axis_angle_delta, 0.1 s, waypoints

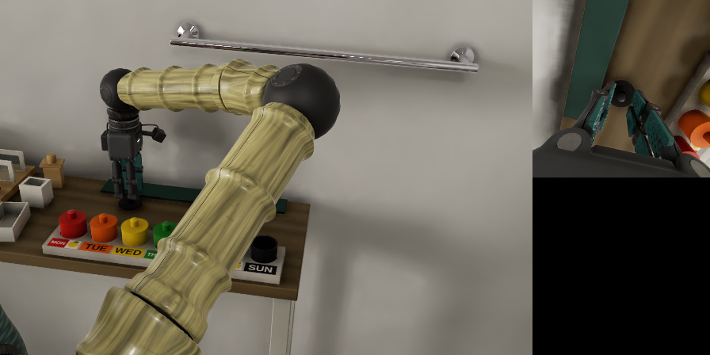R 759 -16 50, 0 0 -100, -100 -8 0, 30. Camera -300 -463 714, 87 11 -49, 16 -99 5

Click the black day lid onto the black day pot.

position: 0.1 0.1 -0.2; rotation: 0.11 -0.98 -0.18 0.4
